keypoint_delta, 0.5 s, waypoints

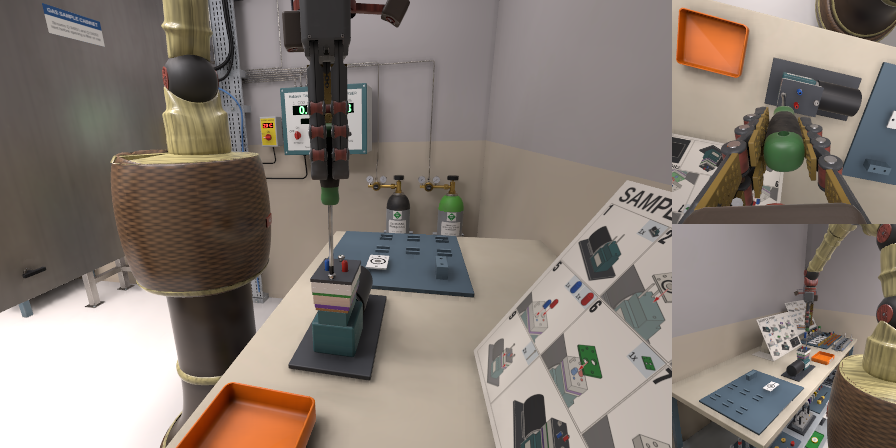R -9 40 427, 0 100 1, -3 -1 100, 30. Camera 336, -1 28 96, 100 3 0

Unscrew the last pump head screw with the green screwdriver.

R497502502518500545483500459
